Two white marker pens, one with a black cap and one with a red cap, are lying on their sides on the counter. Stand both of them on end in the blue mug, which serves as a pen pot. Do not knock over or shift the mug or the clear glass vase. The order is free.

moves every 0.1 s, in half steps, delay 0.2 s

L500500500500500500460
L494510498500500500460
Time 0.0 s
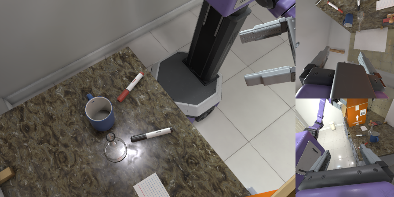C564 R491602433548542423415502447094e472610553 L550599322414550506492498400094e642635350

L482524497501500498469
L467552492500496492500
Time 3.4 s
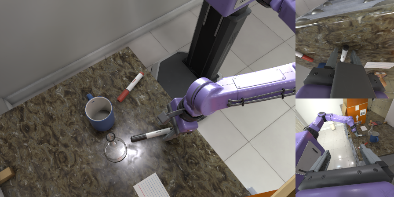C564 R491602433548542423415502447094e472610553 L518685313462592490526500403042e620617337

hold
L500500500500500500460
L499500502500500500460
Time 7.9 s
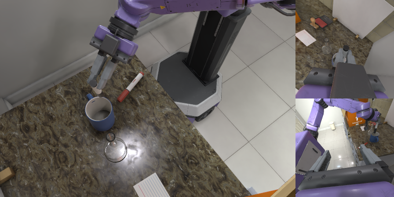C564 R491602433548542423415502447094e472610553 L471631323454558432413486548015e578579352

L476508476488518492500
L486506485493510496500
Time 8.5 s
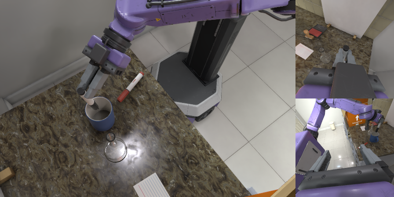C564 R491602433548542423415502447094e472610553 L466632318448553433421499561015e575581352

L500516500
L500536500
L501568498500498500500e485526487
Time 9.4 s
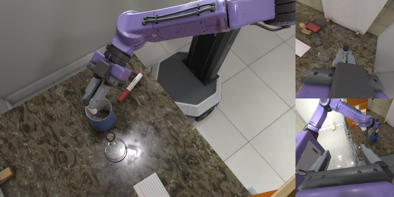C564 R491602433548542423415502447094e472610553 L466648317449553433420499560015e571587349

L500536500
hold
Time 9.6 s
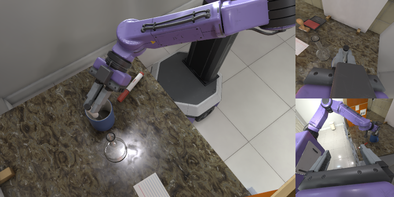C564 R491602433548542423415502447094e472610553 L466654317449553433420499560015e570589349

hold
hold
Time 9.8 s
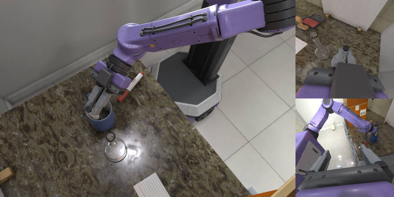C564 R491602433548542423415502447094e472610553 L466657317448553433420498560015e569590348

hold
L502500501500500500526
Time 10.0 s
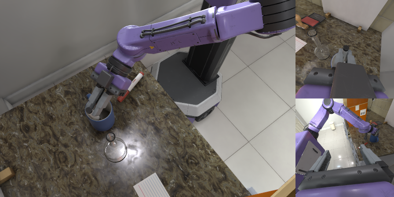C564 R491602433548542423415502447094e472610553 L466658317448553433420499560015e568591348

hold
hold
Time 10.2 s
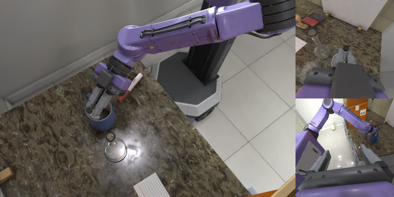C564 R491602433548542423415502447094e472610553 L466658317448553433420499560015e568591348

L500500500
L501498502
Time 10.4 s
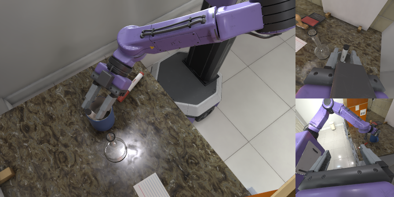C564 R491602433548542423415502447094e472610553 L466658317448553433420499560041e568591348

L509492513
L521486527
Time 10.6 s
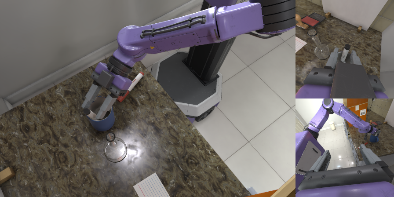C564 R491602433548542423415502447094e472610553 L466658317448553433420499560041e568591348

L540482554506500495500
L560484580511498491500e540464506
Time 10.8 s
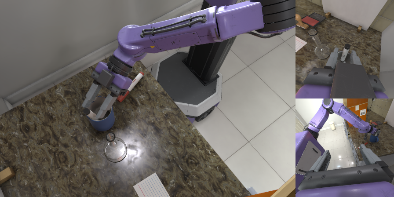C564 R491602433548542423415502447094e472610553 L466658318448553433420499560041e569590348

L574492603522498483500
L584506617527498479500
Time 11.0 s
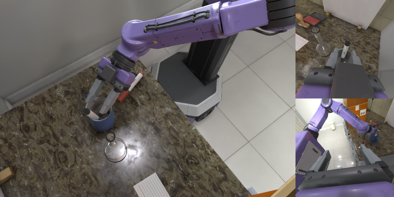C564 R491602433548542423415502447094e472610553 L469657322449554434420498560041e570588348

L587522622533498474500
L588536624535498473500
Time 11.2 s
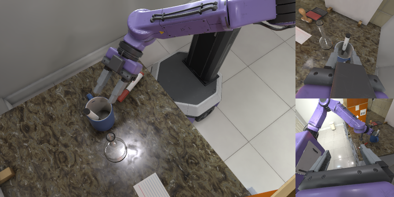C564 R491602433549542423415502447094e472610553 L475656330452560436420498560041e574586349

L586550624538498470500
L583558621540498470500
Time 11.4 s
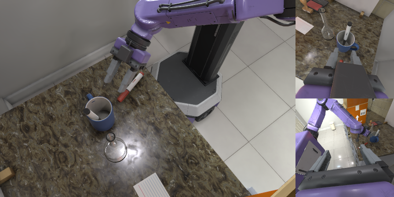C564 R491602433549542423415502447094e472610553 L482657339456568441419498559041e577583349

L573562605541496468500
L561560589538498470500
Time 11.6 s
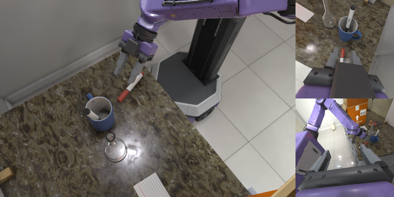C564 R491602433549542423415502447094e472610553 L488661349461576448419499559041e579582350

L542552561530498476500
L526542539524498482500
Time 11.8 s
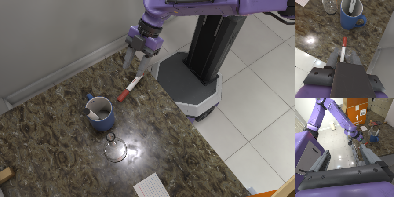C564 R491602433548542423415502447094e472610553 L494666357468584456418499558041e580582349

L513528520
L505516510508500494500
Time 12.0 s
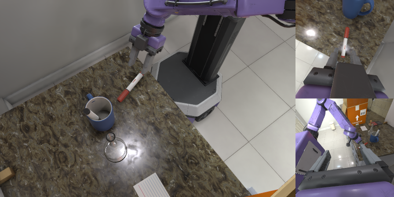C564 R491602433548542423415502447094e472610553 L497670362474589463418500557041e579584348

L503508505
hold
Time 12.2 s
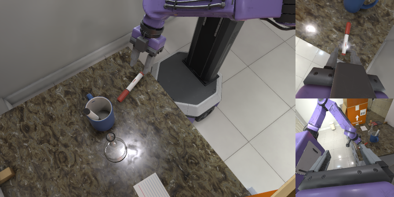C564 R491602433548542423415502447094e472610553 L498672363477591467418500557041e578585348

hold
hold
